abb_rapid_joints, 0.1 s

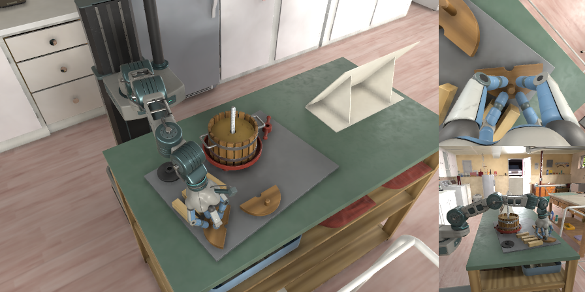R joints 10 0 61 41 -23 66 104, 802 -51 910, 20 13 -97, 0 -99 -13, 29, tips 0 -24 158, 24 0 158, 0 24 157, -24 0 157. Torso joints 582. Base. Camera 1322 -326 1832, -60 36 -71, 52 86 -1
MoveAbsJ [9.7,-0.2,61.2,41.2,-23.3,65.6,103.6], vmax, fine, tool0;
g_MoveTo 28.9;
Set_thumb [0.0,-23.9,157.7];
Set_index [23.9,0.0,157.5];
Set_middle [0.0,23.9,157.5];
Set_ring [-24.2,0.0,157.4];
Set_torso [582.2];
Set_base [0.0,0.0,0.0];

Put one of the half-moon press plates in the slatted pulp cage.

MoveAbsJ [9.6,-0.2,61.5,40.8,-23.3,65.8,103.8], vmax, fine, tool0;
g_MoveTo 29.5;
Set_thumb [0.0,-24.1,157.8];
Set_index [24.3,0.0,157.7];
Set_middle [0.0,24.4,157.8];
Set_ring [-24.2,0.0,157.9];
